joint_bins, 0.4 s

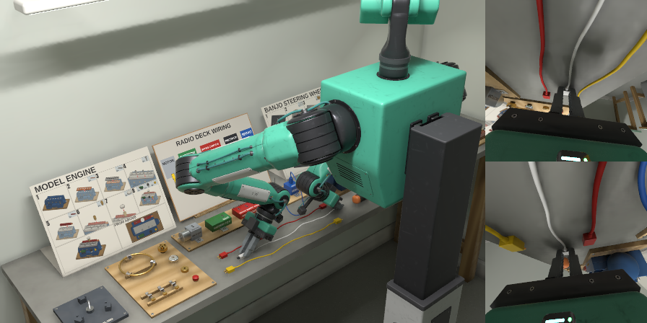R joints 61 21 -120 93 -126 102 1, 419 -222 17, 2 -71 -70, 100 1 1, 12. L joints 61 23 -117 96 -126 98 1, 413 208 16, 0 63 -78, -100 -1 -1, 12. Torso joints 861. Base. Camera -846 1154 1202, 70 -53 -48, -61 -79 -3

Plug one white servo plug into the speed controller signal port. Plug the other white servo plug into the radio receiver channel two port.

140 148 139 161 131 117 127 0 140 147 140 160 131 117 127 0 128 128 128 128
